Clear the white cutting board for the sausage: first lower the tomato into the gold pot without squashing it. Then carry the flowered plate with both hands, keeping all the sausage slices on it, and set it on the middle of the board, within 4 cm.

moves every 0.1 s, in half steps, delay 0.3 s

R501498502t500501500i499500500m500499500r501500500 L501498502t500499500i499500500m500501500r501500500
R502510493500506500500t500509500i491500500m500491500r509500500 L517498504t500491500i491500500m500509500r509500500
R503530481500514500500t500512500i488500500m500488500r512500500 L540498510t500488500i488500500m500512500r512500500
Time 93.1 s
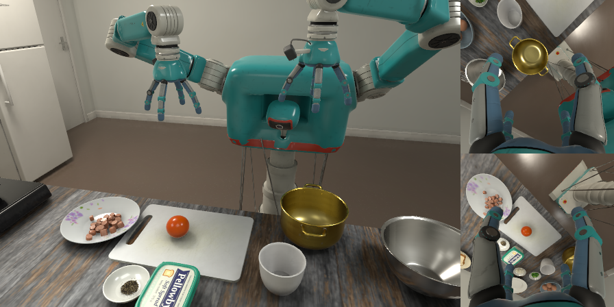C526 R462558440499600501597501478126t500427623i572500623m500572623r428500623e419518495 L550546413501600500402501522126t500573623i573500623m500427623r427500623e619505427

R505550468500524500500t500511500i489500500m500489500r511500500 L565496513t500489500i489500500m500511500r511500500
R504564460500532500500t500508499i490500499m500490499r510500499 L583496515t500492500i489500500m500511500r511500500
R504576451500538500500t500506500i489500500m500489500r511500500 L593498517t500494500i489500500m500511500r511500500
R506586444498542501500t500505500i490500500m500490500r510500500 L598498519t500495500i489500500m500511500r511500500
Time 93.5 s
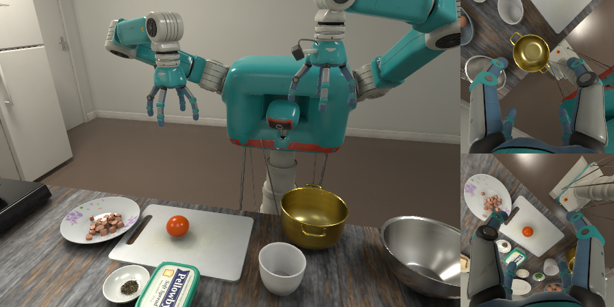C526 R462567435499600501594501465107t500440623i560500624m500560624r440500624e419520492 L560546414501600500402501522107t500560623i560500623m500440623r440500623e628506427

R507590441497542499500t500505500i495500500m500495500r505500500e515530451 L600498519t500495500i489500500m500511500r511500500e593506534
R506590444497540499500t500507500i497500500m500497500r503500500e518530452 L598498519499500498500t500494500i489500500m500511500r511500500
R505586447498536501500t500503500i489500499m500489499r511500499 L592496520t500492500i489500500m500511500r511500500
R504576451500532500500t500499500i499500500m500499500r501500500 L582496517t500491500i488500500m500512500r512500500
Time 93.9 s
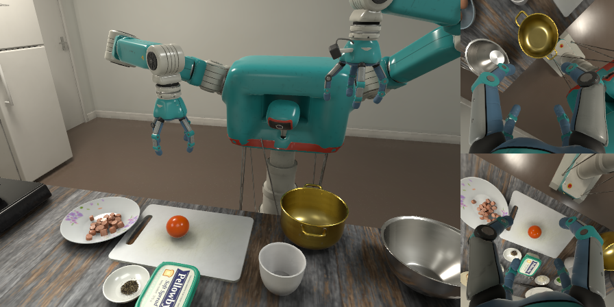C526 R463586422500600501578500438090t500447623i550500623m500550623r450500623e421526482 L582546418501600500402501522088t500554624i548500624m500452624r452500623e648507432

R504568455499528498500t500501500i496500500m500496500r504500500 L572498513t500491500i488500500m500512500r512500500
R504560462497522499500i504500500m500504500r496500500 L563498512t500492500i488500500m500512500r512500500
R505552468498518501500i503500500m500503500r497500500 L551496510t500489500i488500500m500511500r512500500
R504544473498518501500 L542496509t500488500i494500500m500506500r506500500
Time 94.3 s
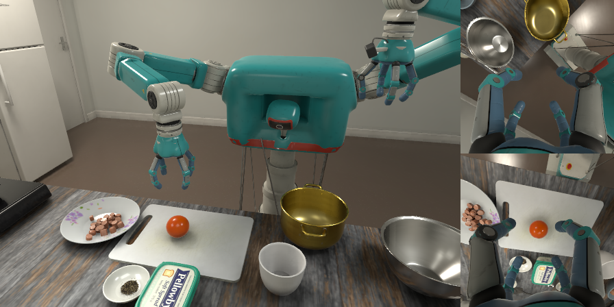C526 R464602412500600501563501423085t500448623i546500623m500546623r454500623e426535472 L597546421501600500403501522067t500544624i536500624m500464624r464500624e664511441

R501528480498512501500 L526498507t500487499i495500499m500505499r505500499
R500510494 L510498505t500496499i494500498m500506498r506500498
Lt500490496i482500493m500518493r518500493
Lt500497499i497500499m500503499r503500499
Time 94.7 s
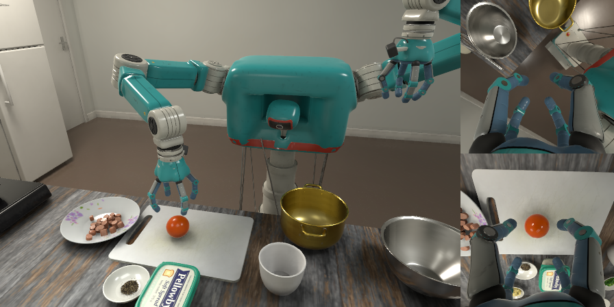C526 R465612406500600500553500415085t500450623i549500623m500549623r451500623e429540466 L606546423501600500403501522044t500531624i526500624m500473624r474500624e671514446

Lt500489497i489500495m500511495r511500495
Lt500501502i509500503m500491503r491500503
Lt500499500i500500501m500500501r500500501
R501494502 L501496504t500504502i509500504m500491504r491500504
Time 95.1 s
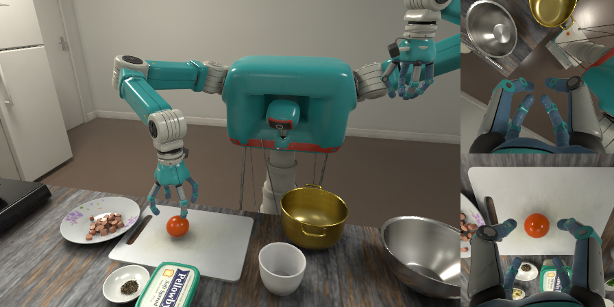C526 R465612406499600500553500415085t500450623i549500623m500549623r451500623e429540466 L607546423501600500403501522027t500524621i517500620m500483620r483500620e671514446

Li506500502r494500502
L501496502
hold
hold
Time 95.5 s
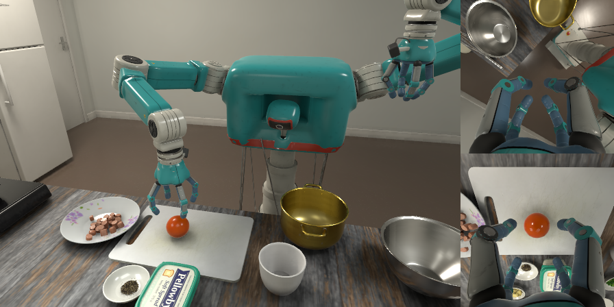C526 R465612406499600500553500415085t500450623i549500623m500549623r451500623e429540466 L607546423501600500403501522034t500525623i523500623m500477623r477500623e671514446

R501518502t500505500i495500500m500495500r505500500e500504500
R501538504e502514495
R500550504502502499500t500505500i495500500m500495500r505500500e500524496
R499554503t500504500i496500500m500496500r504500500e502530493
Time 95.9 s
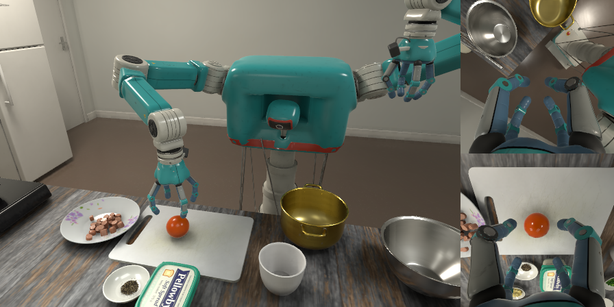C526 R465615406500600500553500415081t500453623i547500623m500547623r453500623e429541466 L607545423501600500403501522036t500525623i525500623m500476623r475500623e671513446

R499552503t500504499i494500499m500494499r506500499e502528495
R501544504t500512498i483500497m500483497r517500497e502526495
R501534502t500504500i495500500m500495500r505500500e501522497
R501528502499500498500t500498501i503500501m500503501r497500501e501518497
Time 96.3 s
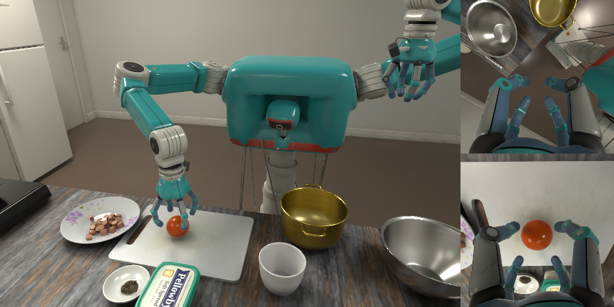C526 R465625407500600501553501415072t500457623i542500623m500542623r458500623e430546464 L607546423501600500403501522036t500525623i525500623m500476623r475500623e671514446

R499520503i507500501m500508501r493500501e500508500
Rr494500501
Rt500499500i502500500m500503500r497500500
Rm500501500r499500500
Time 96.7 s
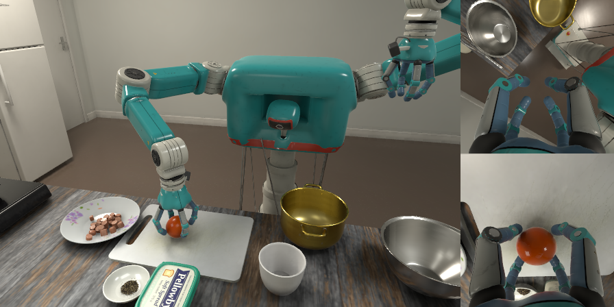C526 R465632407501600500553500415067t500459623i540500623m500539623r460500623e430550464 L607546423501600500403501522036t500525623i525500623m500476623r475500623e671514446

hold
Rt500505500i496500500m500496500r504500500
Ri495500500m500495500r505500500
Rt500505500i495500500m500495500r505500500
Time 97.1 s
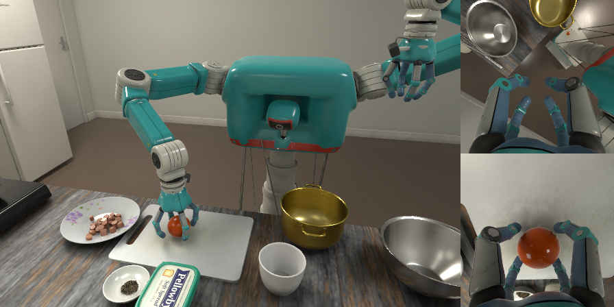C526 R465632407501600500553500415071t500458623i542500623m500542623r458500623e430550464 L607545423501600500403501522036t500525623i525500623m500476623r475500623e671514446

Rt500506500i495500500m500495500r505500500
Rt500506500i495500500m500495500r505500500
Rt500506500i495500500m500495500r505500500
Rt500506500i495500500m500495500r505500500
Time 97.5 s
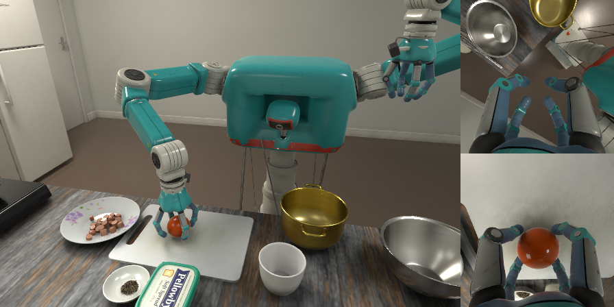C526 R465632407501600500553500415060t500464624i537500623m500537623r463500623e430550464 L607545423501600500403501522036t500525623i525500623m500476623r475500623e671514446

Rt500507499i495500500m500495500r506500500
Rt500502499i494500500m500494500
Rr506500500
Ri493500499m500493499r507500499
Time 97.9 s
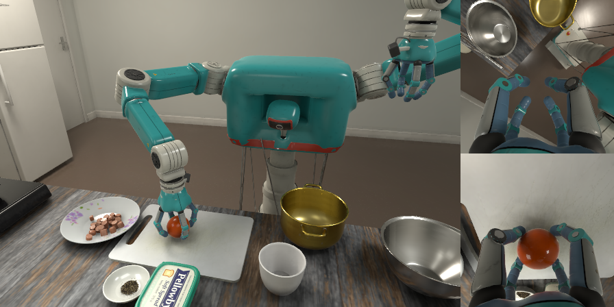C526 R465632407501600500553500415056t500467624i535500624m500536624r466500624e430550464 L607545423501600500403501522036t500525623i525500623m500476623r475500623e671514446

Ri493500499m500498499r508500499
Rt500503499i495500498m500495498r506500498
Rt500507498i490500497m500489497r511500497
Ri489500497
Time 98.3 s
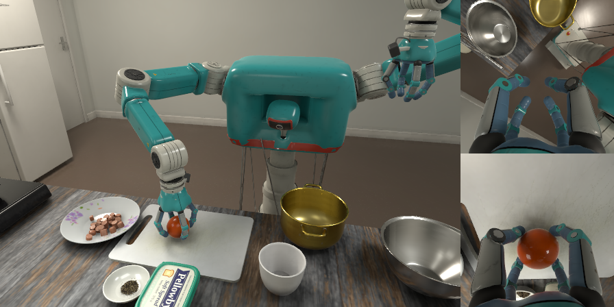C526 R465632407501600500553500415057t500466624i534500624m500535624r466500624e430550464 L607546423501600500403501522036t500525623i525500623m500476623r475500623e671514446

Rt500507498r511500497
hold
hold
hold
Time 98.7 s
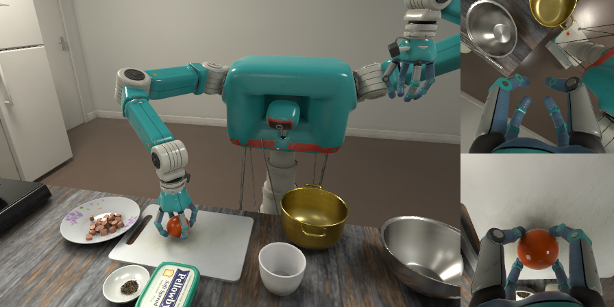C526 R465632407501600500553500415055t500467623i533500623m500535623r467500624e430550464 L607545423501600500403501522036t500525623i525500623m500476623r475500623e671514446

hold
hold
hold
R501494502
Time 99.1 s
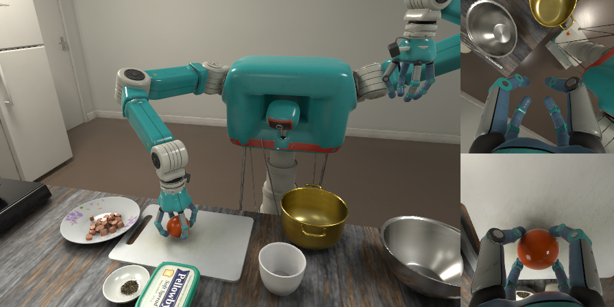C526 R465632407501600500553500415055t500467623i533500623m500535623r467500624e430550464 L607545423501600500403501522036t500525623i525500623m500476623r475500623e671514446

R501476502
R503452501
R518434502499502503500
R540424504499508503500
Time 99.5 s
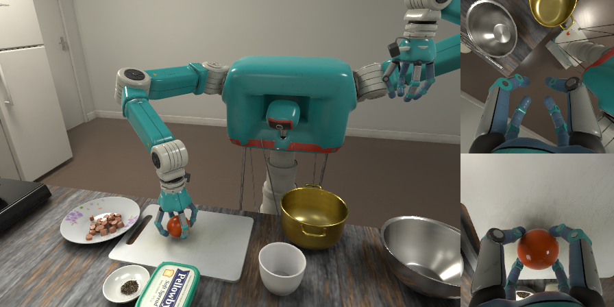C526 R465629407501600500553500415055t500467623i533500623m500535623r467500624e430549464 L607546423501600500403501522036t500525623i525500623m500476623r475500623e671514446

R572430504500516500500
R597442505500522500500e542466471
R612450505500526500500e557470460
R614450507500526500500e564472460
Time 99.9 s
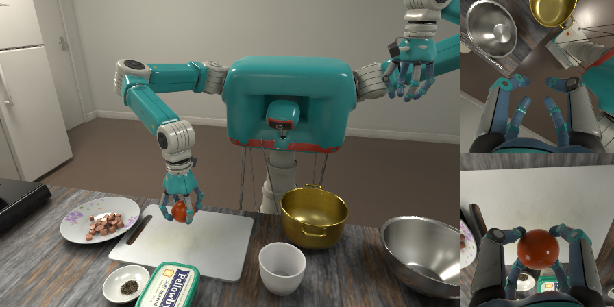C526 R476615407500600500545500411055t500467623i533500623m500535623r467500624e432542463 L607545423501600500403501522036t500525623i525500623m500476623r475500623e671514446

R612452507502526499500e569474462
R612454505502526499500e574476464
R616460506500528500500e579480467
R618470505499532498500e586484468
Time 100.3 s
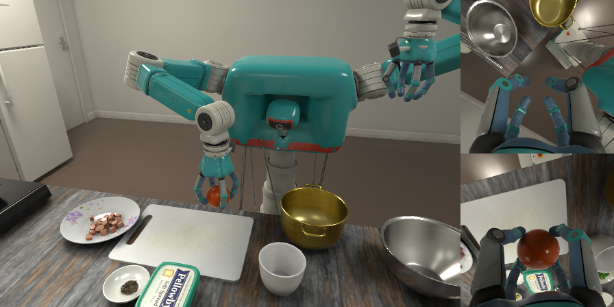C526 R498606408499600500529500404055t500467623i533500623m500535623r467500624e446535454 L607546423501600500403501522036t500525623i525500623m500476623r475500623e671514446

R617486508500536500500
R614498507500538500500
R607502505500534500500
R599502506499532498500
